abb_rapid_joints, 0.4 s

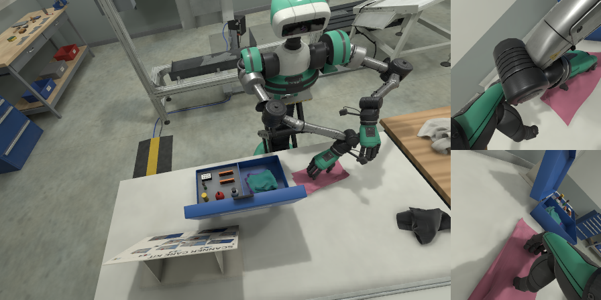R joints 84 -6 -99 60 -119 108 -38, 506 25 875, 0 -1 -100, 24 -97 1, 64, tips 15 7 124, 21 86 126, 4 86 125, -13 87 122, -27 89 109. L joints 58 62 -57 124 50 -71 46, 479 181 965, 1 0 -100, -98 20 -1, 60, tips 15 -9 124, 21 -84 125, 4 -84 126, -13 -84 121, -27 -87 109. Torso joints 280. Base. Camera 974 -364 1781, -62 -4 -78, 12 98 -14
T_ROB_R: MoveAbsJ [83.8,-6.1,-98.6,59.9,-118.5,108.2,-37.8], vmax, fine, tool0;
T_ROB_R: g_MoveTo 63.9;
T_ROB_R: Set_thumb [14.8,6.9,124.3];
T_ROB_R: Set_index [21.2,85.7,125.7];
T_ROB_R: Set_middle [3.6,85.9,125.1];
T_ROB_R: Set_ring [-12.5,86.9,121.7];
T_ROB_R: Set_little [-27.4,88.5,109.4];
T_ROB_L: MoveAbsJ [57.9,62.4,-56.8,123.6,50.0,-71.3,46.1], vmax, fine, tool0;
T_ROB_L: g_MoveTo 59.6;
T_ROB_L: Set_thumb [15.2,-9.5,124.4];
T_ROB_L: Set_index [21.0,-84.1,125.3];
T_ROB_L: Set_middle [3.9,-84.0,125.5];
T_ROB_L: Set_ring [-12.8,-84.4,121.5];
T_ROB_L: Set_little [-27.4,-86.9,109.3];
Set_torso [279.9];
Set_base [0.0,0.0,0.0];

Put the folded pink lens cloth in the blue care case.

T_ROB_R: MoveAbsJ [83.6,-6.2,-98.8,59.6,-118.6,108.0,-37.9], vmax, fine, tool0;
T_ROB_R: g_MoveTo 46.9;
T_ROB_R: Set_thumb [14.8,14.2,124.2];
T_ROB_R: Set_index [20.6,80.2,125.5];
T_ROB_R: Set_middle [4.4,79.9,124.9];
T_ROB_R: Set_ring [-12.5,77.8,121.7];
T_ROB_R: Set_little [-27.3,80.8,109.1];
T_ROB_L: MoveAbsJ [58.0,62.4,-56.8,123.5,50.0,-71.3,46.1], vmax, fine, tool0;
T_ROB_L: g_MoveTo 59.5;
T_ROB_L: Set_thumb [14.6,-10.0,124.2];
T_ROB_L: Set_index [21.0,-84.2,125.2];
T_ROB_L: Set_middle [3.9,-84.2,125.6];
T_ROB_L: Set_ring [-12.5,-83.9,121.9];
Set_base [0.1,0.0,0.0];
